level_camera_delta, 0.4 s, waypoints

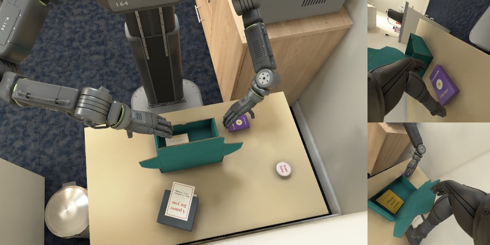R -120 734 285, 5 99 -15, 98 -2 17, 81, tips 13 -16 100, 18 95 101, 4 95 102, -10 95 99, -24 93 82. L 180 1011 438, 7 91 -42, 97 4 24, 81, tips 13 18 100, 18 -97 100, 3 -97 101, -11 -97 98, -23 -95 80. Base. Camera 1051, -3 92 39, 100 3 0

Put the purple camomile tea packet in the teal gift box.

R500500500500499500500t500499499i500500501m500500500l500500500 L500527500500499500500t500500500i500500500m500500500r500500500l500500500 B500500500
